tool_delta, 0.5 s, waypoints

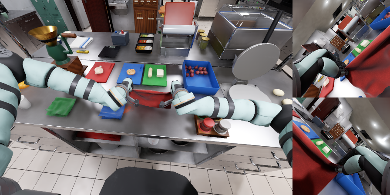R 133 426 403, 4 89 46, 7 -46 88, 0, tips 13 31 105, 16 41 105, 3 39 105. L -85 427 425, 6 88 46, -11 47 -88, 0, tips 14 -29 105, 19 -40 105, 6 -39 106. Base. Head 6 46. Camera 1424, -1 77 64, 100 1 0

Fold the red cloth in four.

R500470509499500501500t501520492i500487494m501494497 L502531509t501480493i497511495m498506496 B500500500 E501500
